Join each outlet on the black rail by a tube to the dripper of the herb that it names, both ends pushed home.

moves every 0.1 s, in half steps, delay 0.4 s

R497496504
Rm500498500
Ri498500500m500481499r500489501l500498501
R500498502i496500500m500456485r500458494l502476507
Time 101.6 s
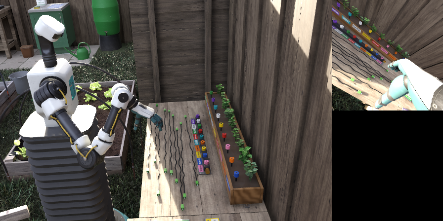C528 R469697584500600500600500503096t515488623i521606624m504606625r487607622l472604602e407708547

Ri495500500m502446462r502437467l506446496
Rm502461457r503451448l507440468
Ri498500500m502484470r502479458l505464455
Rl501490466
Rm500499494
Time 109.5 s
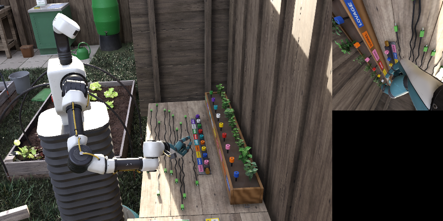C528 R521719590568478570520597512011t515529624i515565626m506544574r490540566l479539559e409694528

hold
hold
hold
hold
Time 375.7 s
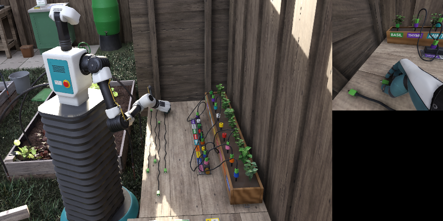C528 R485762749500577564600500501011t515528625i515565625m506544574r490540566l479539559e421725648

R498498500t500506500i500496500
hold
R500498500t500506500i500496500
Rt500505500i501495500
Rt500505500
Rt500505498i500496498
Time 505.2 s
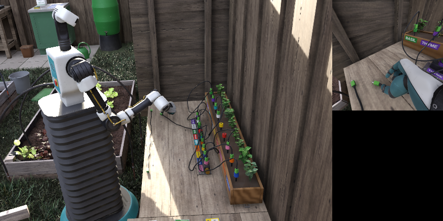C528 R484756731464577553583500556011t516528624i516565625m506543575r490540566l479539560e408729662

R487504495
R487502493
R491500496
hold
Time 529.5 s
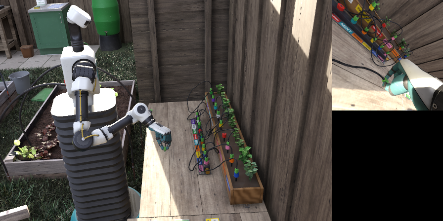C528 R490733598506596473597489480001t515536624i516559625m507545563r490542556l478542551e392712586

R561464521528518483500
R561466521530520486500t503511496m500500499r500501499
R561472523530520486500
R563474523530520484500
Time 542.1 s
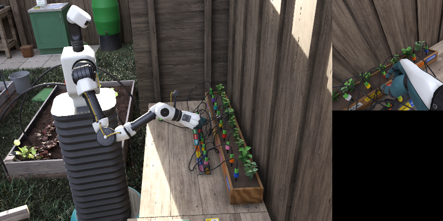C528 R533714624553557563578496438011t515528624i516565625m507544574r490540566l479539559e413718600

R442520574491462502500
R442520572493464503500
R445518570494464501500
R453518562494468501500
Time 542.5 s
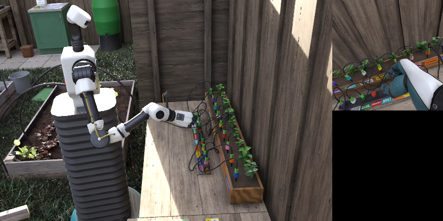C528 R521718638535560572592493461011t515528624i516565625m507544574r490540566l479539559e406719599

R466512548494476501500
R477506530496486501500
R491500514
R497498504500498500500
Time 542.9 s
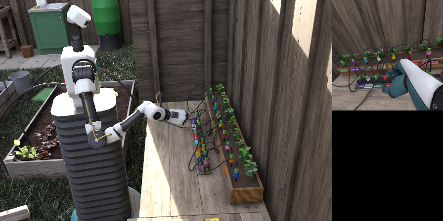C528 R509723652517564575598493484011t515528624i516565625m507544574r490540566l479539559e402722602

hold
R500498502
B500501501
B501507511
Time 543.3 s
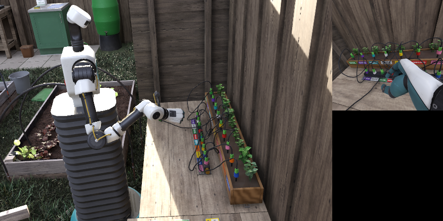C528 R506724656512565575599493491011t515528624i516565625m507544574r490540566l479539559e401723604

B503518529
B504528545
B505532552
B505530548
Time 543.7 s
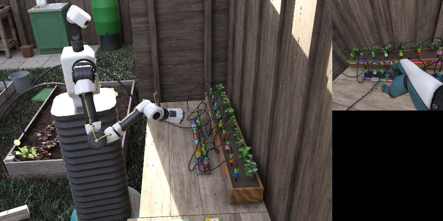C528 R506724657511565575599493492011t515528624i516565625m507544574r490540566l479539559e402723605

B504521534
B502509516
hold
hold
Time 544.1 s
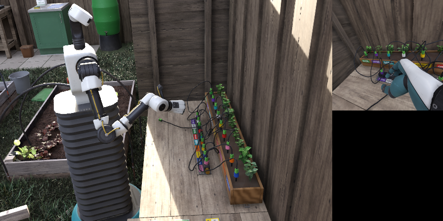C528 R508724690501566575600493505011t515528624i516565625m507544574r490540566l479539559e412724623

hold
hold
hold
hold
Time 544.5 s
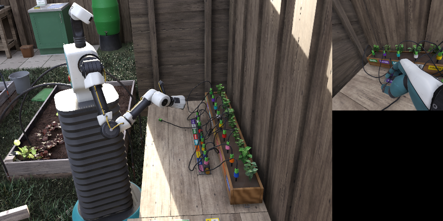C528 R508724693498565576599493508011t515528624i516565625m507544574r490540566l479539559e414723624

hold
hold
hold
hold
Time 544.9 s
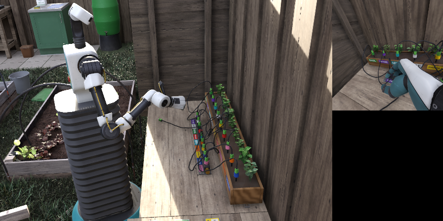C528 R508724694498565576599493508011t515528624i516565625m507544574r490540566l479539559e414723625

R494502509498492500500
R489508514496484499500
R486516518494474499500
R481520521492468498500
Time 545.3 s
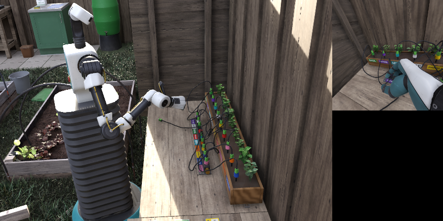C528 R508724694498565576599493508011t515528624i516565625m507544574r490540566l479539559e414723625

R479524522492464500500
R477526524492462500500
R478524526492462500500
R476524526492462500500
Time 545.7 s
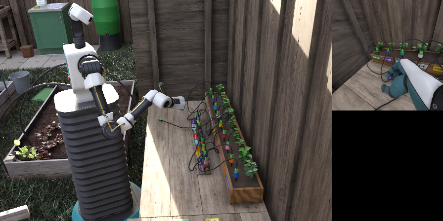C528 R505727697487568572597493524011t515528624i516565625m507544574r490540566l479539559e417723625

R476524526492462498500
R476526526492460498500
R476524526492462498500
R476528528492462500500
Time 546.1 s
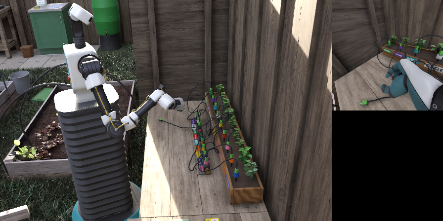C528 R500733701469572562587495549011t515528624i516565625m507544574r490540566l479539559e422723630

R472546529492466500500
R470564528494472499500
R473564523496484499500
R481550514
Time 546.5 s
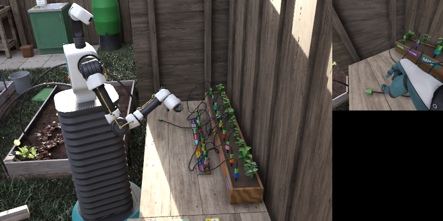C528 R494739705454575548570498571011t515528624i516565625m507544574r490540566l479539559e426725640

R491526506
R495508503
hold
hold
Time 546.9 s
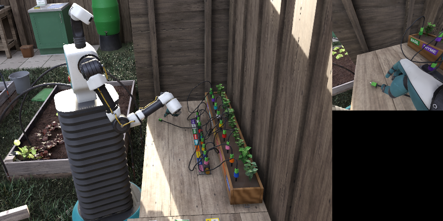C528 R489752710448576539560500580011t515528624i516565625m507544574r490540566l479539559e424727649

hold
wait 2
R500498500
hold
hold
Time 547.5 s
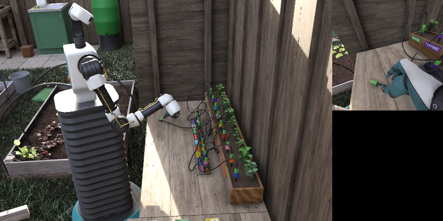C528 R489753710449576539560500580011t515528624i516565625m507544574r490540566l479539559e424728650

hold
R487504512
R473512523
R456524534
R452528537
R463530529
R481526514
R495516505
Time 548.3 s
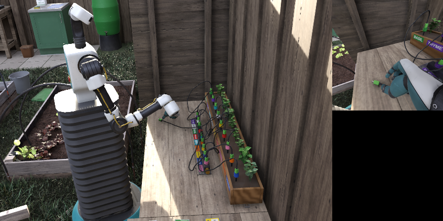C528 R484756713449576539560500580011t515528624i516565625m507544574r490540566l479539559e419729653

R500506502
hold
hold
hold
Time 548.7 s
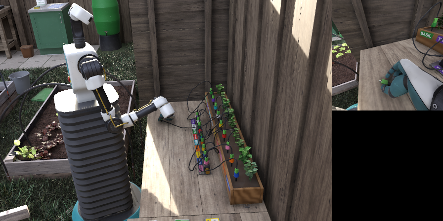C528 R479762717449576539560500580011t515528624i516565625m507544574r490540566l479539559e414731657

R498496502t500505500i500497500
hold
R498498502i500497500
R498498502t500504500i500497500
Rt500504500i500497500
Rt500504500i500497500
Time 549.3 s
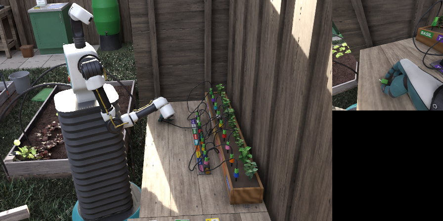C528 R479762717449576539560500580006t515532624i516563625m507544574r490540566l479539559e414731657

Rt500503499i500497499
R498494502t501513495i502486495m500500498r500500498l500500498
R500474502t502523490i504477490m500500497r500500497
R502450498t503526488i505475488m500500497r500500497l501500497
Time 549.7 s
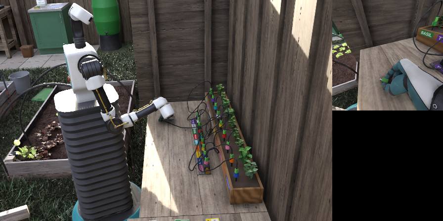C528 R479762717449576539560500580002t515535625i516561625m507544574r490540566l479539559e414731657

R513424486498500498500t503525489m500500497r500500497
R524408474497500495500m500500497r500500497l501501498
R534412462491498486500i505475489m500500497r500500497l500501498
R544426454485496474500m500500497r500500497l500500498
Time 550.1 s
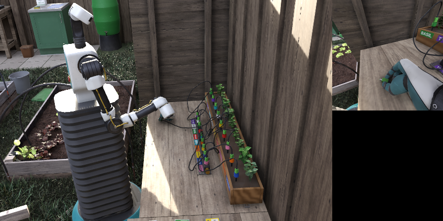C528 R479759717449576539560500580000t515537624i516559625m507544572r490540564l479539557e415731657

R547444452480494467500m500500497r500501497l500500498
R546456454481494465500
R546464454479494465500m500500497r500501498l500501498
R544466454478494467500
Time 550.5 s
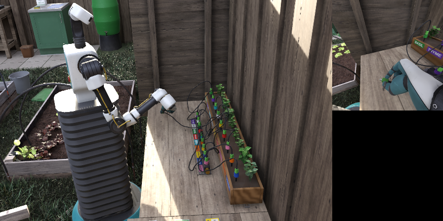C528 R485742711454582535560499580000t515537624i516559625m507544568r490540560l479540554e423728650

R544468454479494465500
R544472454481494465500m500501498r500501499l500501499
R544476454479494465500
R544480454479494465500
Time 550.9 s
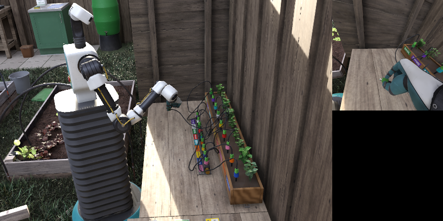C528 R496735700475594521556496583000t515537624i516559625m507544565r490541558l478541552e429725647

R544486456479494465500r499501499
R544490456481494465500
R544494454479494465500
R542500454479494465500
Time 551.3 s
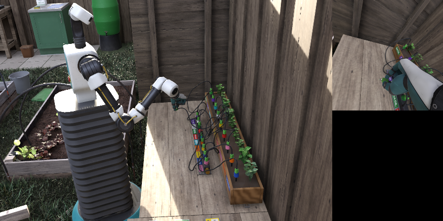C528 R507730690498600507551495586000t515537624i516559625m507545563r490542556l478542551e432723643

R542502454479494465500
R544504454481494465500
R546506454481496465500
R547514452480496467500
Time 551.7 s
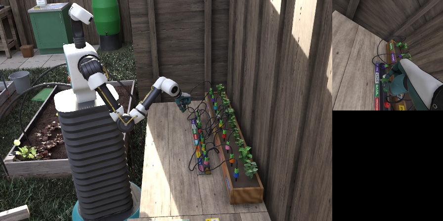C528 R517728680522597493546496588000t515537624i516559625m507545563r490542556l478542551e432722639

R552536458483496472500
R552560464490496481500
R537566477494498491500
R519552490
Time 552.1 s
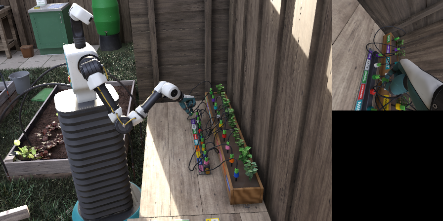C528 R528730669545587482542497591000t515537624i516559625m507545563r490542556l478542551e430721634

R504530499
hold
hold
hold
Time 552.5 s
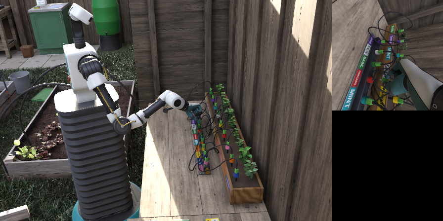C528 R537741663555580477540499592000t515537624i516559625m507545563r490542556l478542551e429722635

hold
R494496499
R490494498
R487494495
